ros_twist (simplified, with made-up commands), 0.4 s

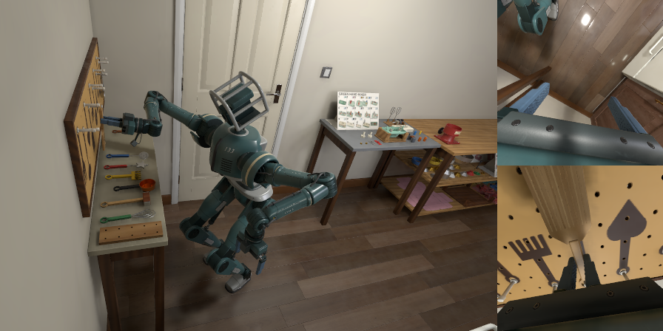R 550 -268 345, 91 -36 20, 37 93 0, 15. L 317 471 58, 0 0 -100, 0 100 0, 110. Base. Camera 908 945 961, -61 -58 -54, -75 64 15

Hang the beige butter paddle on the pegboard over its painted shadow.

right_twist: {linear: {x: 0.037, y: -0.014, z: -0.015}, angular: {x: 0.00, y: 0.00, z: 0.00}}
right_gripper: {position: 0.001}
left_twist: {linear: {x: 0.000, y: 0.000, z: 0.000}, angular: {x: 0.00, y: 0.00, z: 0.00}}
left_gripper: {position: 0.110}
cmd_vel: {linear: {x: 0.000, y: 0.000}, angular: {z: 0.000}}
